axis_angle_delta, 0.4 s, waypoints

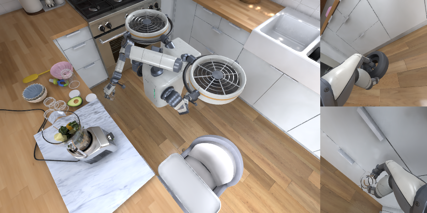R 284 -339 662, 3 -15 -99, 100 10 1, 29, tips 15 23 124, 23 68 125, 7 66 125, -10 43 55, -22 42 51. L -369 47 437, -23 -9 -97, 91 32 -25, 18, tips 15 -31 124, 23 -64 125, 6 -63 125, -10 -43 56, -22 -42 51. Camera 478 535 1825, -34 -38 -86, -77 64 1

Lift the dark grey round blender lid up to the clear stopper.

right position: 0.0 0.0 9.8; gripper: 1.3; thumb: 0.3 2.3 -0.7; index: -0.1 -1.5 -0.5; middle: -0.1 -0.7 -0.2; ring: 0.0 0.0 0.0; little: 0.1 -0.1 0.1
left position: 0.0 0.0 9.8; rotation: -0.35 0.88 -0.32 0.1; gripper: 0.4; thumb: 0.3 -3.0 -1.3; index: -0.2 1.5 -0.5; middle: -0.1 1.5 -0.7; ring: 0.0 0.0 0.0; little: 0.0 0.0 0.0
